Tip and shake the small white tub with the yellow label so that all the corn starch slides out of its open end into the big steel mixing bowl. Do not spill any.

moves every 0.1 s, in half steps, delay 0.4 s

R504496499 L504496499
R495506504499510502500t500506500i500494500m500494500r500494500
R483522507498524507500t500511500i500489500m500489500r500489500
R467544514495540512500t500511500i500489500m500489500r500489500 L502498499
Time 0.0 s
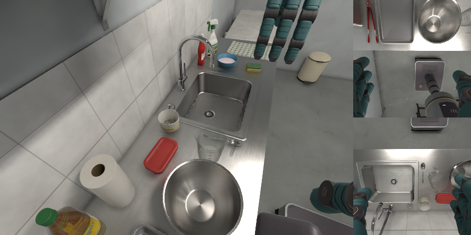C548 R571554379500600500458500409202t500381732i537616735m500616735r463616735e678449348 L534562240501600500541500591202t500620732i537383734m500383734r463383734e629439191

R451560517493554517500t500509499i500489499m500489499r500489499
R442572522489566520500t500507499i500489499m500489499r500489499
R437576521488572522500t500506500i500489500m500489500r500489500
R435578522484574524500t500507500i500488500m500488500r500488500
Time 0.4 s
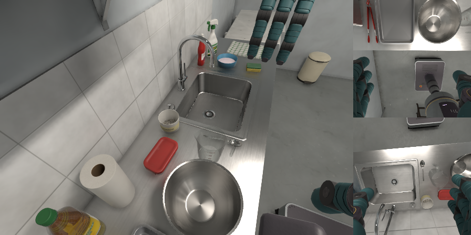C548 R569557380497600500448498414190t500389732i537607735m500607735r463607735e677450348 L535562240501600500541500591202t500620732i537383734m500383734r463383734e629439191

R434578522482574524500t500508500i500487500m500487500r500487500
R434578524478572525500t500508500i500490500m500490500r500490500
R434580524477572526500t500509499
R435580526472570525500t500509499
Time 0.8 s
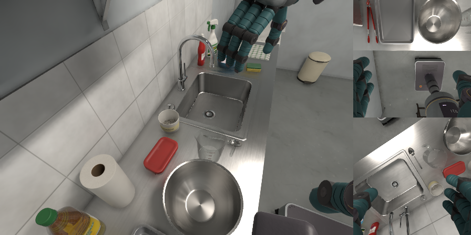C548 R555573385484599496415484449168t500398732i537594734m500594734r463594734e672455350 L534563240501600499541500591202t500620732i537383734m500383734r463383734e629439192

R434582524470570524500t500509500
R434584524467570522500t500504501i500496500m500496500r500496500
R433584520463568522500t500501500i500499500m500499500r500499500
R433584520461566522500t500503500i500498500m500498500r500498500
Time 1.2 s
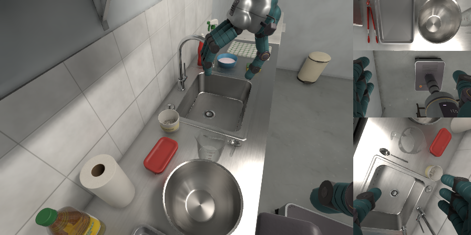C548 R540590389468594494405468503147t500408732i537582734m500582734r463582734e665463354 L535563240501600500541500591202t500620732i537383734m500383734r463383734e629439191

R434586522459564523500i500501500m500501500r500501500
R432588518456562522500t500502500
R432592516454560520500
R438588508458554519500i500501500m500501500r500501500
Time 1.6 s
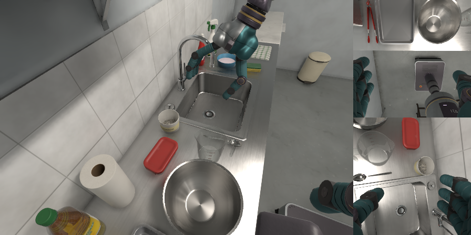C548 R525608394453588490424466556139t500413732i537580734m500580734r463580734e657475360 L534563240500600500541500591202t500620732i537383734m500383734r463383734e630439191

R449582503463544517500
R461564497473532514500
R475544495481522512500
R486522496490512509500
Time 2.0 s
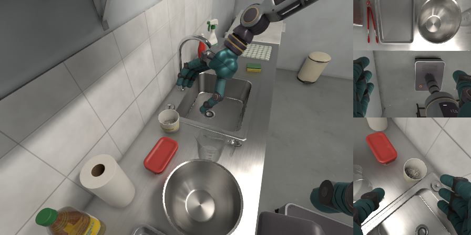C548 R510627397439579487460484590138t500415732i537581735m500581735r463581734e650495368 L535562240500600500541500591202t500620732i537383734m500383734r463383734e630439191

R497506497497506505500
hold
hold
hold
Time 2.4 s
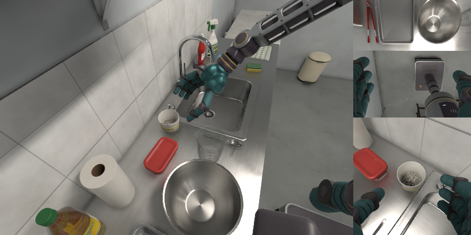C548 R502639397432572487481500598138t500415732i537581735m500581735r463581735e648512374 L534563240501600500541500591202t500620732i537383734m500383734r463383734e630439191

hold
hold
R504494499
R504492499
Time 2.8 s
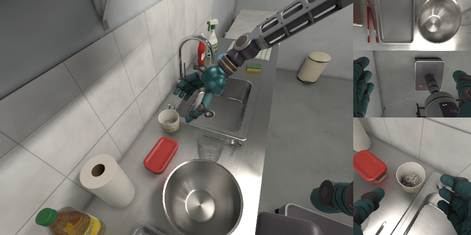C548 R502640397431571487482500598138t500415732i537581735m500581735r463581735e648513375 L535562240501600500541500591202t500620732i537383734m500383734r463383734e630439191

hold
hold
hold
R492510494t500502500i500499500m500499500r500499500
R480522489t500504500i500497500m500497500r500497500
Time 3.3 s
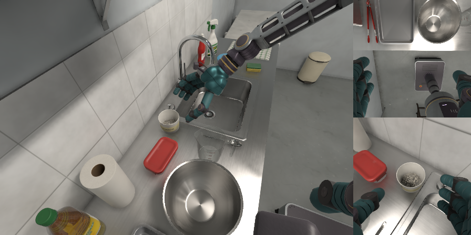C548 R502639397431571488482500598138t500415732i537581735m500581735r463581735e649513376 L535563240501600499541500591202t500620732i537383734m500383734r463383734e629439191

R466538483t500503500i500499500m500499500r500499500
R456546484501500502500t500506500i500498500m500497500r500497500
R449554482501500502500t500504500i500495500m500495500r500495500
R450554486m500495500r500495500
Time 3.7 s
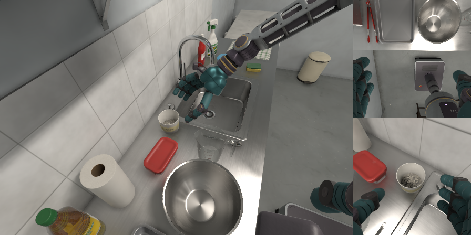C548 R501641396431571487482500598137t500416732i537581735m500581735r463581734e648514375 L535562240501600499541500591202t500620732i537383734m500383734r463383734e629439191

R452548485t500502500i500495500m500495500r500495500
R457540490t500502500i500495500m500496500r500496500
R469530493t500502500
R482516495t500503500i500498500m500498500r500498500
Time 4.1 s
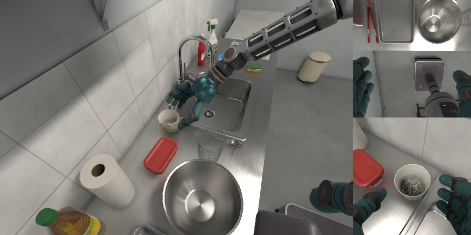C548 R491652393431571486481501598128t500421732i537577734m500577734r463577734e640527370 L534563240500600499541500591202t500620732i537383734m500383734r463383734e630439191

R493504498t500499500m500499500r500499500
Rt500502500i500498500m500498500r500498500 L504496501
Ri500499500m500499500r500499500
Rm500499500r500499500
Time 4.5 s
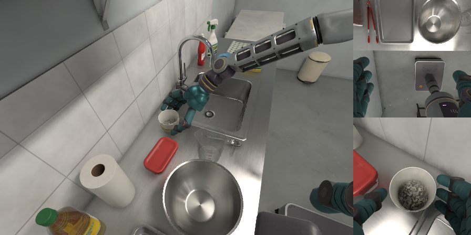C548 R483660392431571485480501598122t500422732i537572734m500573734r463573734e633543363 L534563240500600499541500591202t500620732i537383734m500383734r463383734e630439191

Rt500505500i500497500m500497500r500497500
R504496499i500495500m500495500r500495500 L502496499
R504496499t500505500i500495500m500495500r500495500
Rt500505500i500495500m500495500r500495500
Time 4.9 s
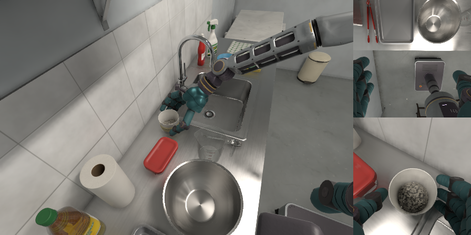C548 R482660391431571487481500598120t500424732i537571734m500571734r463571734e632545362 L535562240501600500541500591202t500620732i537383734m500383734r463383734e630439191

Rt500505500i500495500m500495500r500495500
Rt500505500i500495500m500495500r500495500
Rt500505500i500495500m500495500r500495500
Rt500505500i500495500m500495500r500495500
R504496499t500505500i500495500m500495500r500495500
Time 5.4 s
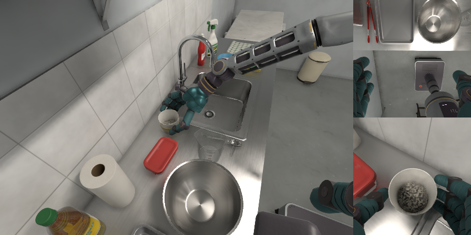C548 R482661391430571487482500598109t500429732i537566734m500566734r463566734e632545362 L534562240501600500541500591202t500620732i537383734m500383734r463383734e630439191

Rt500505500i500495500m500499500r500495500
Rt500499500i500495500r500495500
Rt500499500i500499500r500495500
Ri500501500r500495500
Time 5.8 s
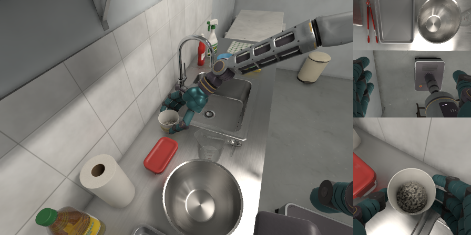C548 R482661392430571487482500598099t500434732i537560734m500561735r463560734e632545362 L534562240501600499541500591202t500620732i537383734m500383734r463383734e630439191

Ri500501500r500495500
Rr500495500
Rt500502500i500499500r500499500
Rt500506500i500497500m500497500r500499500
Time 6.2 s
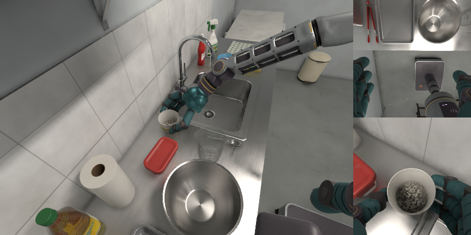C548 R482661392430571487482500598098t500434732i537557735m500561735r463555735e632545362 L534562240501600500541500591202t500620732i537383734m500383734r463383734e630439191

Rt500509499i500495499m500496499r500497499
Rt500510499m500495499r500496499
Rt500510499i500495500m500495500r500495499
Ri500495500m500495500
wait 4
R506494498
hold
hold
hold
